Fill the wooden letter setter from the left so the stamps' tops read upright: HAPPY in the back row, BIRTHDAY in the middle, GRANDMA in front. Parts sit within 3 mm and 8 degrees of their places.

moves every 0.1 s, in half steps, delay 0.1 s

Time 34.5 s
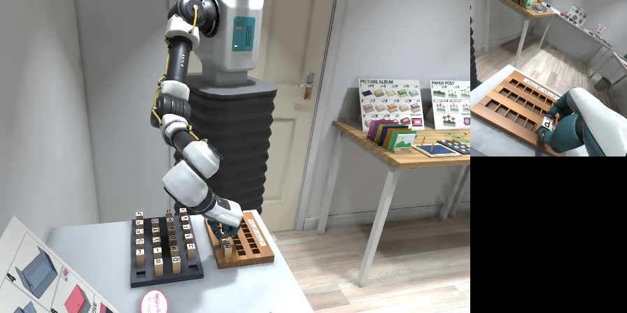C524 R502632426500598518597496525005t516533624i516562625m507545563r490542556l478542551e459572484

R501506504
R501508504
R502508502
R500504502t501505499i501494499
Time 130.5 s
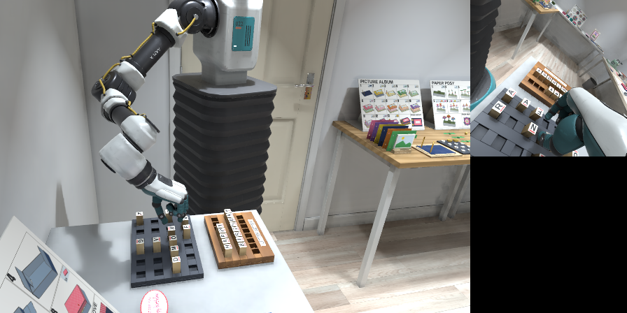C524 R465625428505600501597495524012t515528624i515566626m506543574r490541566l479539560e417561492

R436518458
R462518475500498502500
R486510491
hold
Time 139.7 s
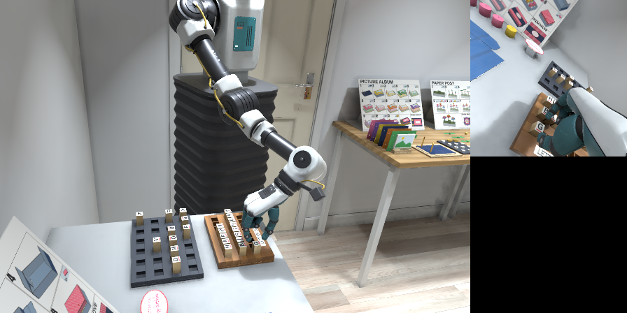C524 R521628422496600499404495471013t515527624i515566625m506544574r490540566l479539559e506568498

R424482517500454500500t500499500i499500500m500500501r500500501l500500501
R415490521500448500500t500504499i500495499m500500499r500500499l500500499
R405492525498440500500t500499500i500499500m500500501r500500501l500500501
R398496533498432500500t500504500i501495499m500500499r500500499l500500499
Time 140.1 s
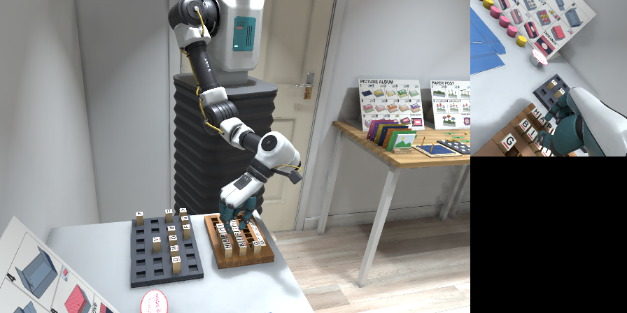C524 R506625425497600498418496443009t515530623i515563625m506543574r490540566l479539559e492582511

R392496542498426502500t500498501i500503501m500500501r500500501l500500501
R392496552500422502500
R398494561500420500500i499504501
R408494568498420500500
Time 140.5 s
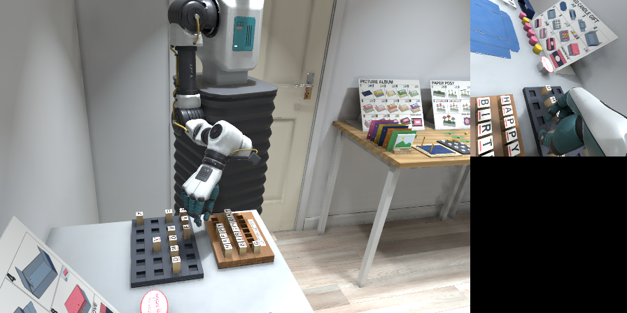C524 R484625432498600496456496410009t515530624i516564625m507543574r490540566l478539560e462590528

R420500569498426500500
R432506567500432500500
R451514553502448500500
R467520539502464500500
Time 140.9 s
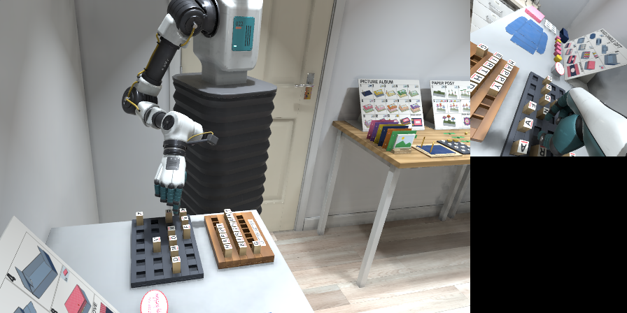C524 R467625446500600494507495400010t515529624i515565625m507543574r490540566l478539560e419577538

R484516520502482498500
R495508507
R500500500500498500500
R502498500
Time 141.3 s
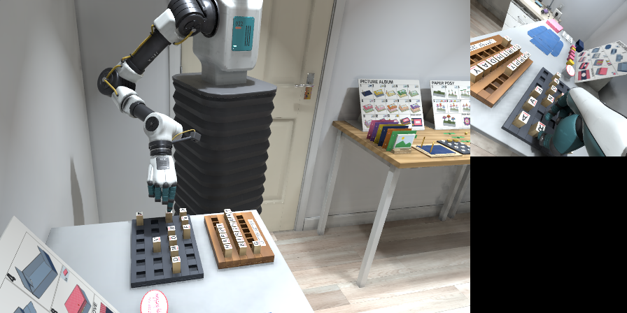C524 R462628451501600496525495403011t515529624i515565625m507543574r490540566l478539560e405566538

hold
R502502500
R502514500
R504524499
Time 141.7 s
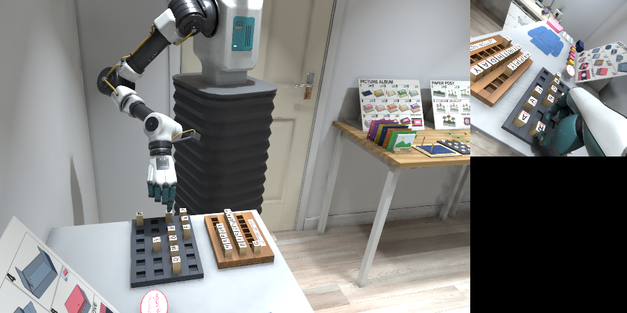C524 R462628451501600495525495403011t515529624i515565625m507543574r490540566l478539560e405566538

R504528499
R504522499t500504500i501495500
R502514500
R502506500t500504500i501495500
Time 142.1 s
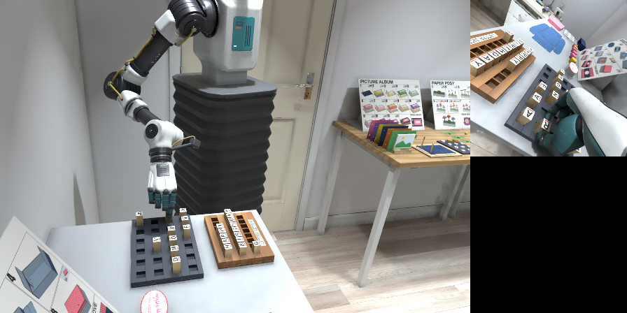C524 R462634451501600496525495403009t515529624i515564626m507543574r490540566l478539560e409570540

R502502500t500501500i500498499
R502500500t500505499i500494498m500500499r500500499l501500499
Rt501509497i501490497m500500497r500500497l501500497
Rt501511497i502489497
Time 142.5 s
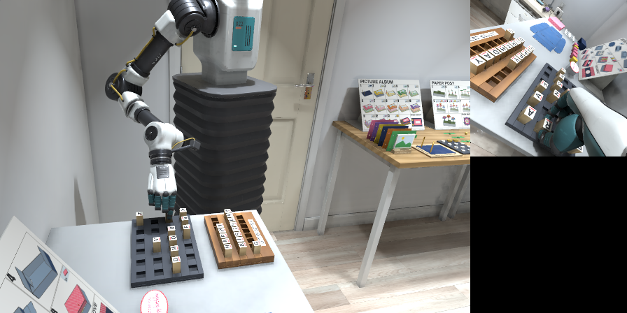C524 R462635451501600495525495403006t515531624i516561625m507543574r490540566l479539560e410570541

Rt501512497i502489497m500500497r500500497l501500497
Rm500500497r500500497l501500497
Rt501511497m500500497r500500497
R504500497m500500497r500500497l500500498
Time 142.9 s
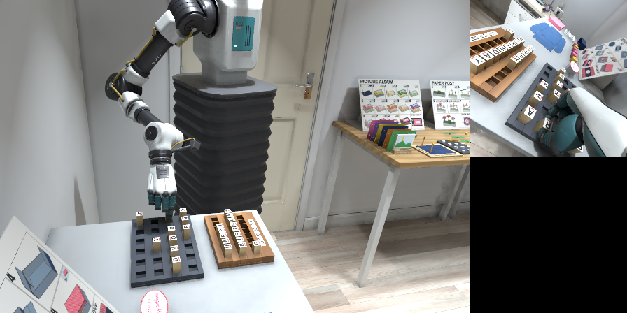C524 R462635451501600495525495403005t515532624i516560626m507544570r490540562l479539556e410570541

Rm500500497r500500497l500500498
hold
Rm500500497r500501498l500501498
hold
hold
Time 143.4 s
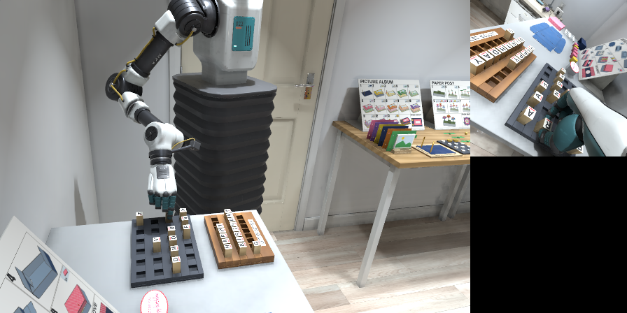C524 R462635451501600495525495403005t515532624i516560626m507544565r490540558l479540552e410571541

R502492500m500501498r499501499l500501499
R504482499
R504462499
R504442499r500501499l500501500
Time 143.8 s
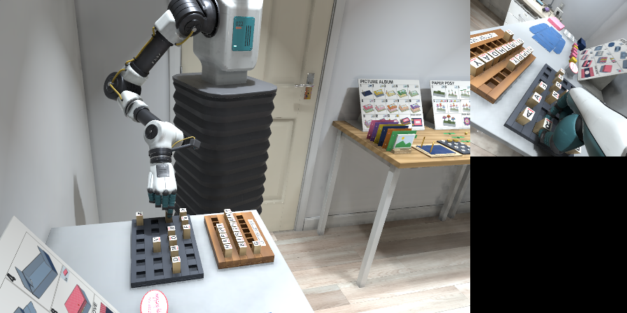C524 R462633451501600496525495403006t515532624i516560626m507545563r490541557l478541551e409570540

R517436494500490500500
R536442487500474502500
R560462476502456502500
R581482467502440500500
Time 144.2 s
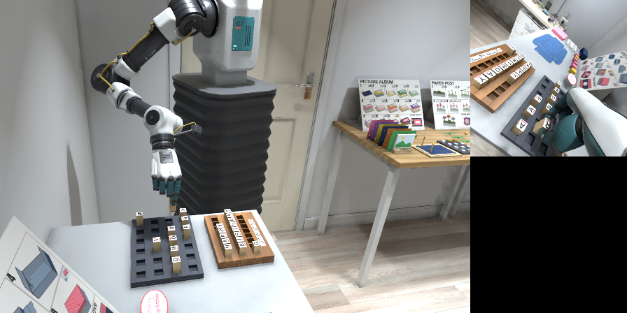C524 R466621449501600496536496407006t515532624i516560626m507545563r490542556l478542551e402563533

R594496461500432500500
R596498460500428500500
R600498459500426500500
R604498459500422500500
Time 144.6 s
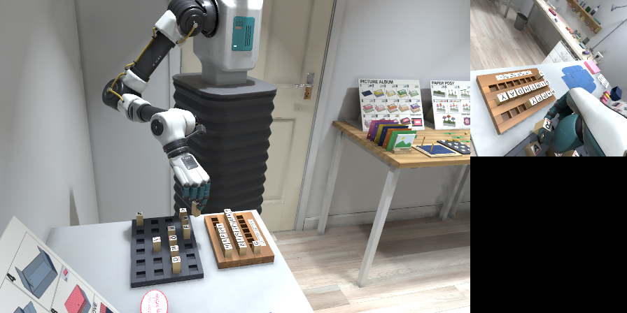C524 R485621442502600497575496434006t515532624i516560626m507545563r490542556l478542551e413572523

R609498455500418498500
R611496455500416498500
R610496457500418498500
R597494464500426500500
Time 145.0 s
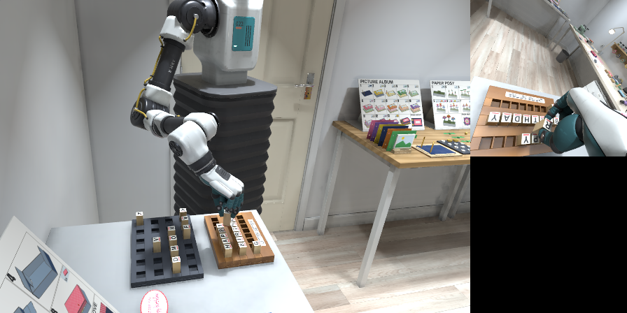C524 R506621433504600499599496486006t515532624i516560626m507545563r490542556l478542551e439581506

R576496472500442500500
R551502481500460500500
R531512490500476500500
R511524496
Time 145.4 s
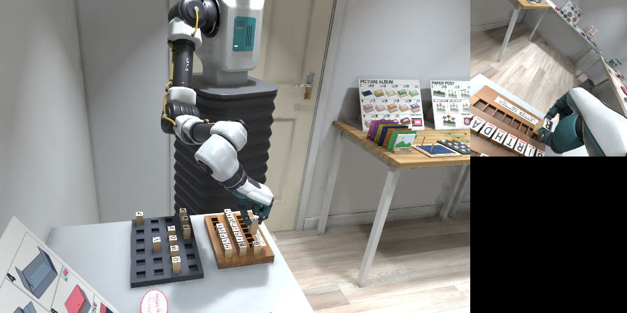C524 R521622428504600501597496523006t515532624i516560626m507545563r490542556l478542551e465578492

R504530497
R502526498
R502516498
hold
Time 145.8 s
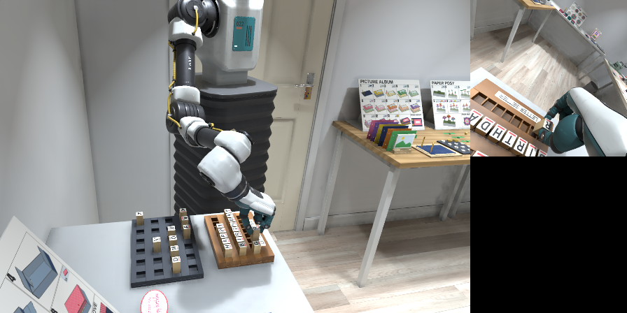C524 R522628427504600502597496525006t515532624i516560626m507545563r490542556l478542551e469577490

hold
hold
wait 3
R498496502
R499496504
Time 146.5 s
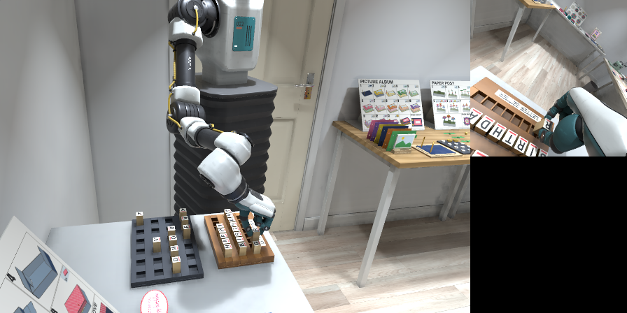C524 R522628426504600501597496525006t515532624i516560626m507545563r490542556l478542551e469577490

R499496504
hold
hold
R500498502
R502502502
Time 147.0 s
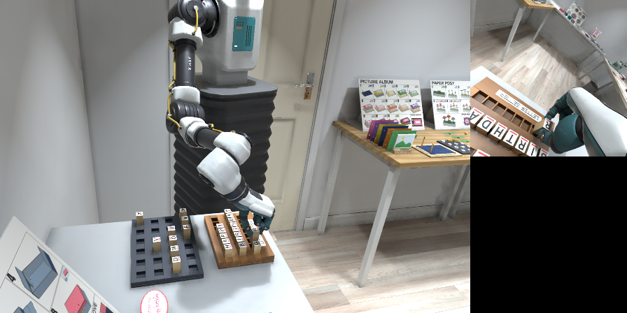C524 R522628427504600501597496525006t515532624i516560626m507545563r490542556l478542551e469577490

R502506502
R502508502
R501508504
R501508504
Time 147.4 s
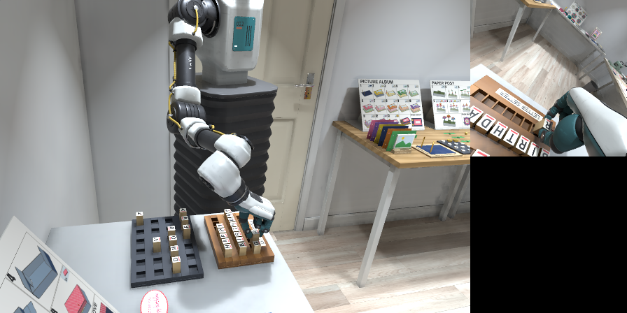C524 R522630426504600501597496525006t515532624i516560626m507545563r490542556l478542551e469577490

R501508504
R500506502
R500506502
R500508502
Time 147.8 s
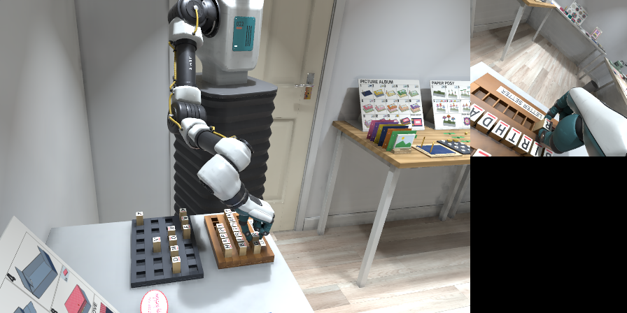C524 R522632426504600501597496525006t515532624i516560626m507545563r490542556l478542551e470577490

R501508504
R501508504
R500506502t501507498i500494498r500501500
R500500502t500501500i500499500r500501500
